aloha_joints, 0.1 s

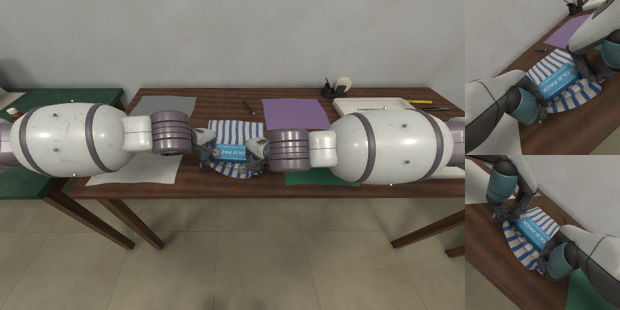R joints 113 49 -100 133 -145 74 -98, 603 -73 833, 4 -1 -100, 98 21 4, 0, tips 21 56 150, 30 66 153, 6 68 153. L joints 108 51 -91 130 40 -75 74, 626 88 847, 1 1 -100, -98 21 0, 0, tips 21 -52 151, 29 -71 154, 6 -66 152. Torso joints 376. Base. Head 0 49. Camera 232 0 1323, 66 0 -75, 0 -100 0
[1.888, 0.884, -1.589, 2.272, 0.706, -1.304, 1.289, 0.00, 0.021, -0.052, 0.151, 0.029, -0.071, 0.154, 0.006, -0.066, 0.152, 1.976, 0.852, -1.752, 2.326, -2.529, 1.297, -1.710, 0.00, 0.021, 0.056, 0.150, 0.030, 0.066, 0.153, 0.006, 0.068, 0.153, 0.376, 0.000, 0.000, 0.000, 0.003, 0.849]

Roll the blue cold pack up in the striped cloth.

[1.902, 0.880, -1.578, 2.254, 0.759, -1.305, 1.267, 0.00, 0.025, -0.074, 0.142, 0.029, -0.054, 0.147, 0.006, -0.062, 0.150, 2.008, 0.853, -1.736, 2.307, -2.448, 1.286, -1.743, 0.00, 0.024, 0.074, 0.142, 0.029, 0.052, 0.147, 0.007, 0.061, 0.150, 0.376, 0.000, 0.000, 0.000, 0.004, 0.848]
